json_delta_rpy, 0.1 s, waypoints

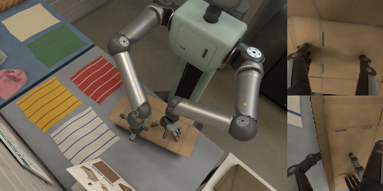R 508 -11 49, -21 -4 -98, -95 -21 22, 119, tips 0 -37 131, 23 102 130, 0 101 130, -23 102 130. L 408 103 17, 1 1 -100, 24 -97 -1, 126, tips 0 77 145, 23 -74 146, 0 -75 146, -23 -75 146. Base. Camera 917 223 1202, -44 -25 -86, -61 78 8

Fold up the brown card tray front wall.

{"right": {"position": {"x": -17.7, "y": -3.5, "z": 2.6}, "rotation": {"roll": -0.4, "pitch": 0.5, "yaw": 0.4}, "grip": 0.82, "thumb": {"thumb_x": 0.0, "thumb_y": 5.5, "thumb_z": -2.1}, "index": {"index_x": 0.0, "index_y": 1.7, "index_z": -1.7}, "middle": {"middle_x": 0.0, "middle_y": -0.7, "middle_z": 0.4}, "ring": {"ring_x": 0.0, "ring_y": 1.7, "ring_z": -1.7}}, "left": {"position": {"x": -1.1, "y": 1.3, "z": -11.9}, "rotation": {"roll": -0.2, "pitch": 0.1, "yaw": 0.0}, "grip": 0.95, "thumb": {"thumb_x": 0.0, "thumb_y": -7.8, "thumb_z": 3.1}, "index": {"index_x": 0.0, "index_y": 3.5, "index_z": 1.1}, "middle": {"middle_x": 0.0, "middle_y": 4.4, "middle_z": 1.9}, "ring": {"ring_x": 0.0, "ring_y": 9.0, "ring_z": 4.0}}, "base": {"forward": 0.0, "left": -0.1, "turn_left": 0.0}}
